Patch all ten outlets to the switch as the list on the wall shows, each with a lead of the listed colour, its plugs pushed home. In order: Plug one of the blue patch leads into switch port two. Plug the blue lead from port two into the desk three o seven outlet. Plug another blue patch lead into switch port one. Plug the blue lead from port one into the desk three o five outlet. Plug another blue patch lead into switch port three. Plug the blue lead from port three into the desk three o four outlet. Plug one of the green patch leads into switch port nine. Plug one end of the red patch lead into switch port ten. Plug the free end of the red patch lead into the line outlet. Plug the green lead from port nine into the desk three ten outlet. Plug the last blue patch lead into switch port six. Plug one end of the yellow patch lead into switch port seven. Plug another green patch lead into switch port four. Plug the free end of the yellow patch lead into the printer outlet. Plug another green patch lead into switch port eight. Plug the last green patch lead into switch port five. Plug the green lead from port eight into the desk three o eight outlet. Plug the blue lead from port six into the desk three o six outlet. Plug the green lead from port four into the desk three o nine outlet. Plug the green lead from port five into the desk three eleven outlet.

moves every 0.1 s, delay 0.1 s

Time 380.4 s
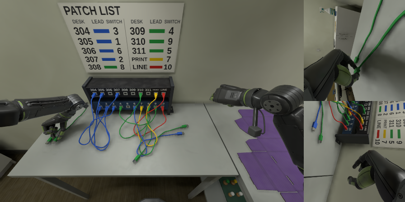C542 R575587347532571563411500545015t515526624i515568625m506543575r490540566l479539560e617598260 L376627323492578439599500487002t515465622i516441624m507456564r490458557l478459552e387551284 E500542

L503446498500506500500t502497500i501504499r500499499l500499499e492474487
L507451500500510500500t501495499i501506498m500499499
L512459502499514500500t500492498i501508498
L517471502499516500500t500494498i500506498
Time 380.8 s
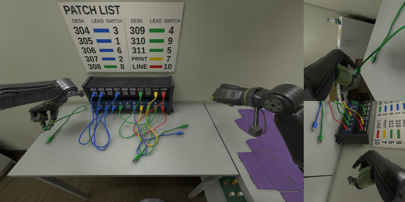C542 R575587347532571563411500545015t515526624i515568625m506543575r490540566l479539560e617598261 L378605324483579441596500472003t515466623i516441624m507455563r490457556l478458551e384540279 E500542

L520481502500517500500t500495499i500504499
L521488502500518500500
L521492502500518500500i501505499
L521493502500518500500e502491499
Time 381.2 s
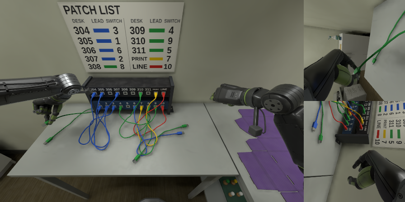C542 R575587347532571563411500545015t515526624i515568625m506543575r490540566l479539560e616598261 L387599325467579448585500447003t515466623i516441624m507455563r490457556l478458551e383537277 E500542

L521494502500518499500
L521494502500518499500
L521494502500518500500
L521493502500518500500t500494499i501507498
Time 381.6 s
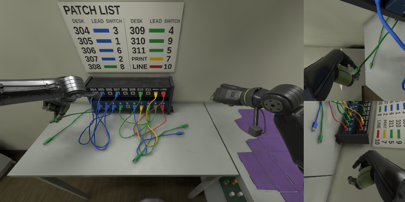C542 R575587347532571563411500545015t515526624i515568625m506543575r490540566l479539560e616598261 L395597327454579459567500425003t515466623i516441625m507455562r490457556l478458551e384534276 E500542

L521493501500518499500
L520494501500518499500
L520494501500518499500e501493497
L520494501500518499500
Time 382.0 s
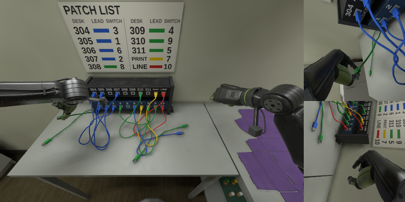C542 R575587347532571563411500545015t515526624i515568625m506543575r490540566l479539560e616598261 L404594329445579474543500410003t515466624i516441625m507455562r490457556l478458551e384531275 E500542

L520494501500519500500
L520494501500518500500
L520494501500518499500
L520494502500518499500
